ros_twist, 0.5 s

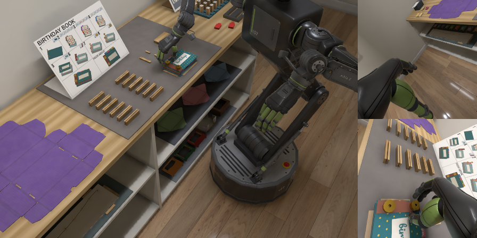R 377 -330 859, 0 -2 -100, 99 -12 0, 33, tips 15 22 125, 24 71 125, 7 71 125, -10 40 66, -21 39 60. L 400 389 1099, 0 -1 -100, -100 0 0, 96, tips 15 12 123, 21 -106 124, 4 -106 125, -13 -107 122, -28 -104 102. Base. Camera 1097 944 1990, -36 -59 -73, -85 53 -2

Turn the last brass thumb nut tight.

right_twist: {linear: {x: 0.000, y: -0.001, z: 0.000}, angular: {x: 0.00, y: -0.02, z: 0.06}}
right_gripper: {position: 0.027}
right_thumb: {thumb_x: 0.000, thumb_y: 0.012, thumb_z: 0.000}
right_index: {index_x: 0.000, index_y: -0.011, index_z: 0.000}
right_middle: {middle_x: 0.000, middle_y: -0.010, middle_z: 0.000}
right_ring: {ring_x: 0.000, ring_y: 0.000, ring_z: 0.000}
right_little: {little_x: 0.000, little_y: 0.000, little_z: 0.000}
left_twist: {linear: {x: 0.001, y: 0.000, z: 0.000}, angular: {x: 0.00, y: 0.00, z: 0.00}}
left_gripper: {position: 0.096}
left_thumb: {thumb_x: 0.000, thumb_y: 0.000, thumb_z: 0.000}
left_index: {index_x: 0.000, index_y: 0.000, index_z: 0.000}
left_middle: {middle_x: 0.000, middle_y: 0.000, middle_z: 0.000}
left_ring: {ring_x: 0.000, ring_y: 0.000, ring_z: 0.000}
left_little: {little_x: 0.000, little_y: 0.000, little_z: 0.000}
cmd_vel: {linear: {x: 0.000, y: 0.000}, angular: {z: 0.000}}
